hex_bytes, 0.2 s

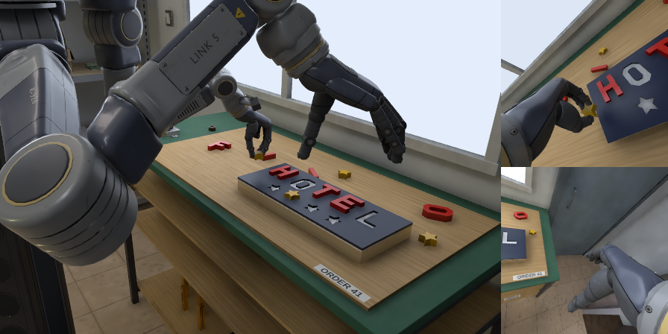R 136 200 540, 7 99 7, 100 -7 -4, 96, tips 15 -12 123, 21 106 124, 4 106 125, -13 107 122, -28 104 102. L 28 419 1114, 0 100 1, -77 1 -64, 15, tips 15 -27 125, 25 -56 125, 7 -57 126, -10 -42 56, -22 -42 51. Base. Camera 533, 1 39 92, 100 -1 0

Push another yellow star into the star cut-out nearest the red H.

800800800800800800000800800800800800800800800800800800800800800800A658A97FF802809831FFF800800800800800800800800800800800800800800800800800800
